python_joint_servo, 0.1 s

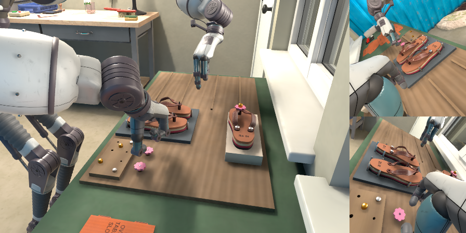R joints 98 68 -86 99 -71 50 128, 676 -326 46, -1 0 -100, 34 94 0, 25, tips 24 27 133, 25 90 135, 9 54 93. L joints 117 38 -102 86 123 -54 -64, 752 67 101, 1 -1 -100, 13 99 -1, 47, tips 21 -12 154, 21 -104 155, 9 -54 93. Torso joints 413. Base. Camera 880 -910 464, -21 86 -47, 97 23 0
right.servo_j([1.714, 1.182, -1.498, 1.729, -1.240, 0.870, 2.240])
right.gripper.move(0.025)
right.move_thumb(0.024, 0.027, 0.133)
right.move_index(0.025, 0.090, 0.135)
right.move_middle(0.009, 0.054, 0.093)
left.servo_j([2.033, 0.662, -1.780, 1.503, 2.140, -0.950, -1.111])
left.gripper.move(0.047)
left.move_thumb(0.021, -0.012, 0.154)
left.move_index(0.021, -0.104, 0.155)
left.move_middle(0.009, -0.054, 0.093)
torso.move(0.413)
base.move(0.000, 0.000, 0.000)

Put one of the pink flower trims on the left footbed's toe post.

right.servo_j([1.713, 1.183, -1.499, 1.734, -1.245, 0.866, 2.243])
right.gripper.move(0.026)
right.move_index(0.025, 0.089, 0.135)
left.gripper.move(0.048)
left.move_thumb(0.021, -0.011, 0.154)
left.move_index(0.022, -0.104, 0.155)
